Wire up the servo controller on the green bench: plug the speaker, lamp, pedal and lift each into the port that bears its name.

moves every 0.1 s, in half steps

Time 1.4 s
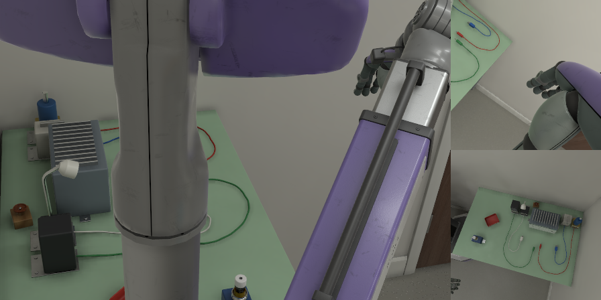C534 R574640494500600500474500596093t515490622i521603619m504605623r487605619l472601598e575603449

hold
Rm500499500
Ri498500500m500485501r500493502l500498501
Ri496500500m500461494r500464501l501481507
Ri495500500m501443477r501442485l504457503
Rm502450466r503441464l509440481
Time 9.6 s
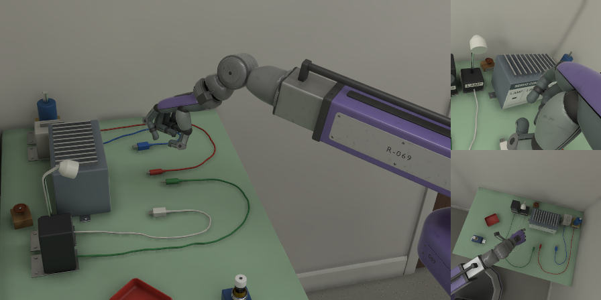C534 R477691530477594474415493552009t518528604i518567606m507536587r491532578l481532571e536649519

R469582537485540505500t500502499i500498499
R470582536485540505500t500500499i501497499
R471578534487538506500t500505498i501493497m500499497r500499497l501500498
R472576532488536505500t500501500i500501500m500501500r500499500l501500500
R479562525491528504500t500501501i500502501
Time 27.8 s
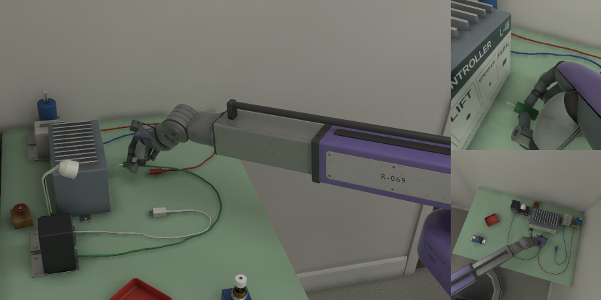C534 R455731563454587483476507597000t518536605i519559604m507533571r492529564l483531557e510683533

R537536464
R526542476504500500500
R512536488
R506526494t500503498i500496499r500500499
R501512498t500501499i500499499r500500499
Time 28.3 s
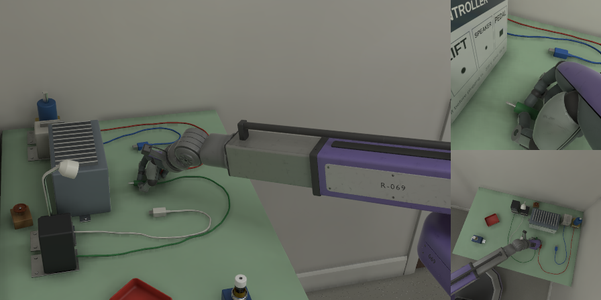C534 R460739557454588486477503597000t518536605i519559604m507533571r492529564l483531557e515691527

Rt500499500i500501500r499500500
Rr499500500
Rt500499500r500500499
Rt500499500i500501500r500500499
Rt500496501i500503500
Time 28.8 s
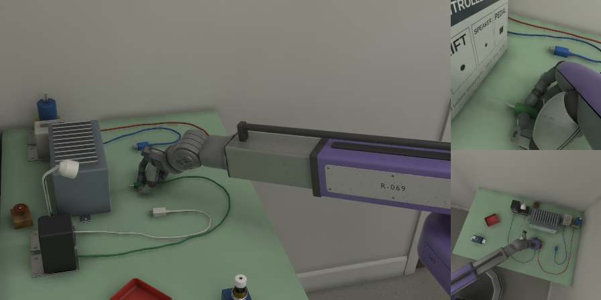C534 R460740557454588486477504597000t518534605i519561604m507533571r492529564l483531557e515691527

Rt500494501i499506501m500500505r500500503l500500503
Rt500496499m500502510r500501506l500500505
Ri499502500m499502511l500501509
Rt500501499m499503509l500501506
Rm499502506r499501503
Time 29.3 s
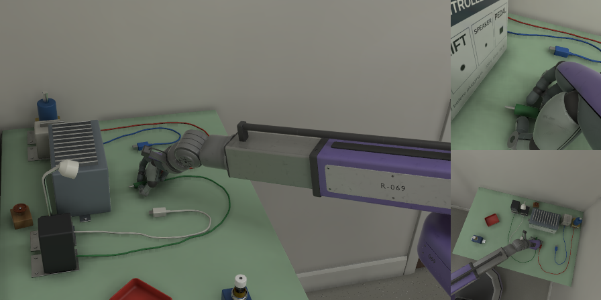C534 R460740557454588486477504597006t518529604i518566605m506535582r492530571l482531564e515691527

R503494499m500501503r499501503l500501502
R504490500m500501502r499501503l500501502
R506488501m500501502r500501503l500501502
R511486502r500501503l500501502
R512484503
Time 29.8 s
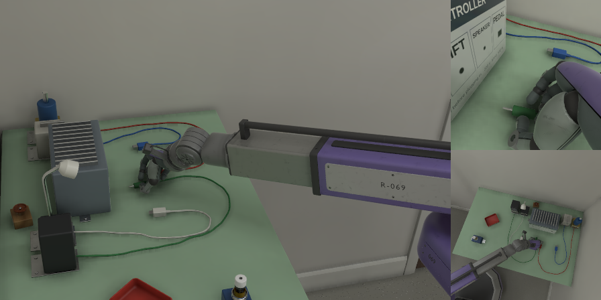C534 R461738558454588486477504597006t518530604i518566605m506536586r492531576l482533567e516690527

R511488502r500500502l500500504
hold
hold
R500498500
hold
R499500502499492502500
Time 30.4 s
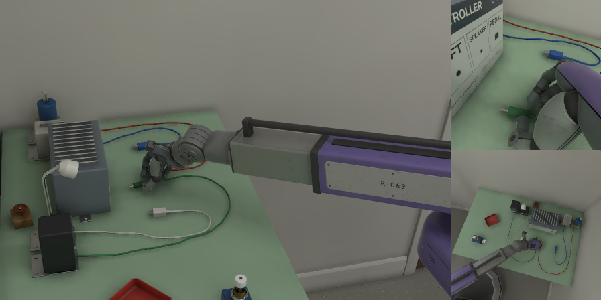C534 R462737558454588485475504597006t518530604i518566605m506536587r492531578l481532571e517689528

R495504501499480502500
R494508503502476501500
R496514502502482501500l501500500
R500516500t499503500i500497500
R503512499t500505500i501495500
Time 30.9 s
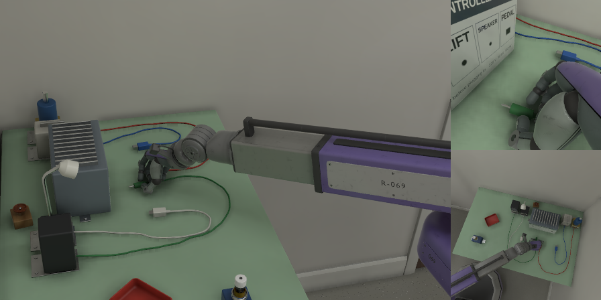C534 R462740558456587480463503593004t518532604i518564605m506536587r492531578l482532570e518691532

R501506498
Ri501495499
R500500500500498500500i501495499
Rt500499499i500498499
Rt500504497i501494497m500499497r500499497l501500498
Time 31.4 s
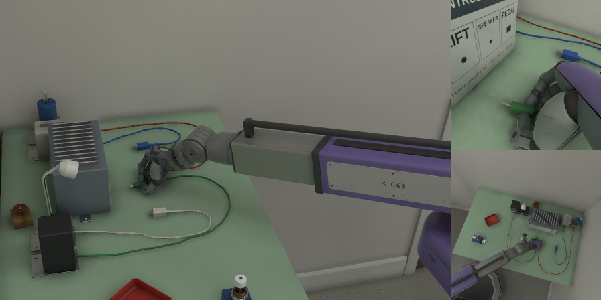C534 R462741558456587479463503593000t518533604i519559604m506536587r492531578l482532570e518692532

Rt501509495i502491494m500498496r500499496l501499496
Rt501510495i502490494m500498496r500499496l502499496
Rt500507497i500493496m500498496r500499496l502499496
Rt500504498i499496498m501498496r500499496l502500496
R503496499m501499496r500499496l501499496
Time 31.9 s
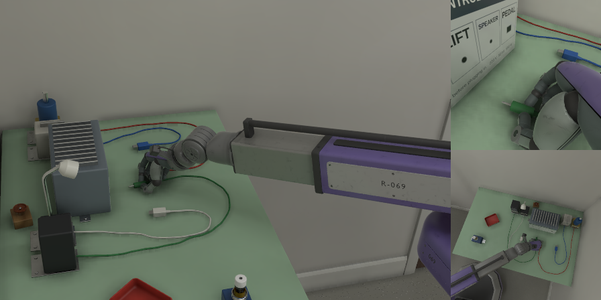C534 R461741558456587479463503593000t518535604i519559604m507533580r492530572l484531563e518692532

R503484499m500499496r500499496l501499496
R499466502500502500500m500499496r500499496l500500497
R494442510498506499500i501494497m500499496r500499496
R485428521496512500500m500499496r500499496l500501499
R468442539494516499500
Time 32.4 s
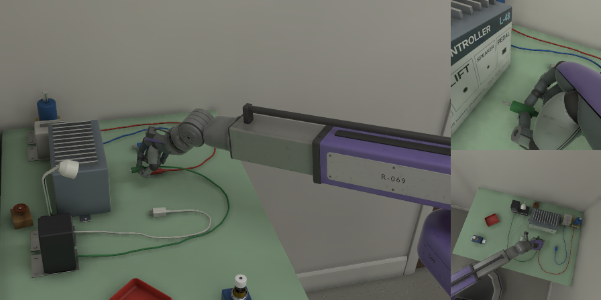C534 R460729561455587480468505595000t518535604i519559604m507532574r492528567l483531559e517684533

R451468548494518499500m500500498r500500497l500500499
R453492537494512499500m500501498
R465506517498506499500
R482506503500502500500r500501498
hold
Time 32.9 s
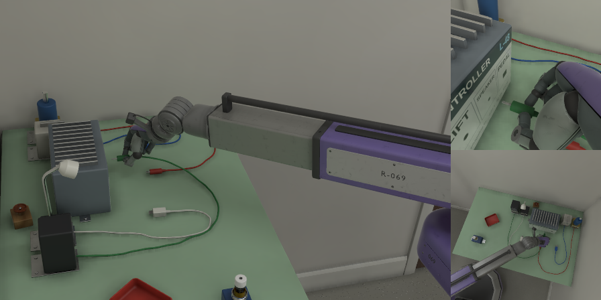C534 R451728568455587481475508596000t518535604i519559604m507533571r492529565l483531558e505681539

hold
hold
R497500498500498500500
R490500494500496500500
R483500493
R483498493500496500500
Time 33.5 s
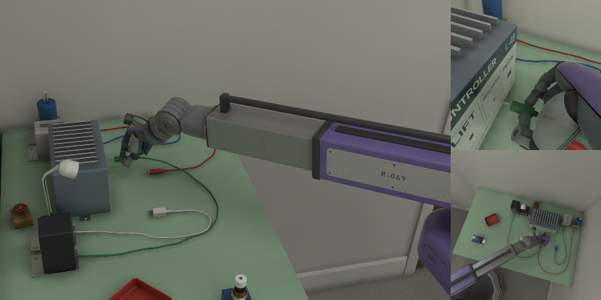C534 R449728567455587480474508596000t518535604i519559604m507533571r492529565l483531558e504681539

R487498495
R490498497
R493498496
R495496497
hold
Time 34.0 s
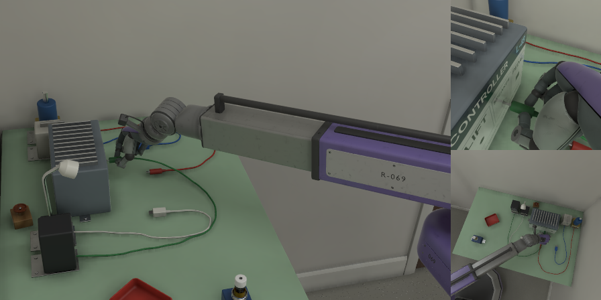C534 R446728566455587479472509596000t518535604i519559604m507533571r492529565l483531558e501681539

hold
hold
R498498499t500506496i502492495m500500501l501500501
R497498498t500510494i502488493
R493500496500502500500m500500499r499500498l501500500
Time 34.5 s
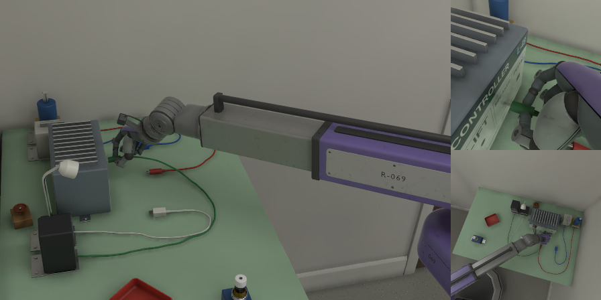C534 R445728566455587480473509596000t517536604i526557603m507533572r492529565l483531558e501681539

R488500493t501511493i500488492
R485500489500504500500t503514491i496487491
R484500491t504516490i498486490m500500499
R485500494502504501500t503517489i503486490
R489500496500504500500t503517489i503486490
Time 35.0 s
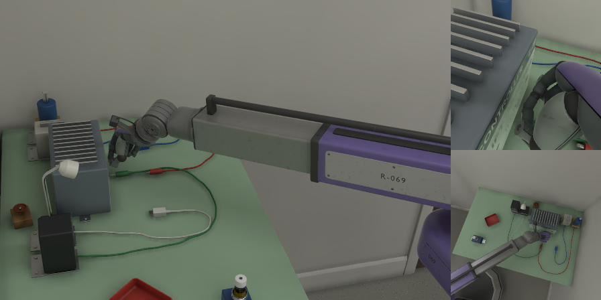C534 R441729565454587481476508597000t518543601i520551600m507533570r492529565l483531557e497681536

R491498495500504500500t503519487i503484488
Rt503519486i504484486r500500498
Rt503520485i504483485
Rt504520485
R504498500t504518486i504484486r500500499l500500501
R517498503502498501500t502509492i502493492m500500504r499500503l500501504
